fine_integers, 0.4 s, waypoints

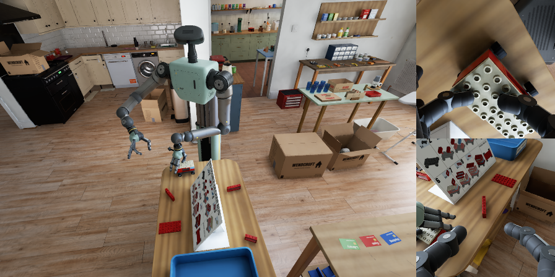R 543 -97 1074, 27 78 -56, 95 -32 2, 47, tips 0 -33 144, 23 102 129, 0 31 146, -23 102 129. L 389 57 883, 4 4 -100, -100 7 -4, 25, tips 0 22 128, 23 -82 143, 0 -21 132, -23 -86 142. Base. Camera 1130 754 1883, -68 -41 -61, -50 86 -3
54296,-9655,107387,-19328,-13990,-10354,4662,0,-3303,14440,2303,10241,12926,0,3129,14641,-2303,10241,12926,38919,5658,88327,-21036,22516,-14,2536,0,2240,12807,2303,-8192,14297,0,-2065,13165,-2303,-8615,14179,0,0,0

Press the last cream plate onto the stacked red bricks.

54336,-9652,107365,-19331,-13988,-10346,4715,0,-3334,14433,2303,10285,12959,0,3098,14632,-2303,10285,12959,38879,5720,87859,-21041,22515,9,1031,0,1898,12659,2303,-8247,14281,0,-1492,12911,-2303,-9078,13783,0,12,3
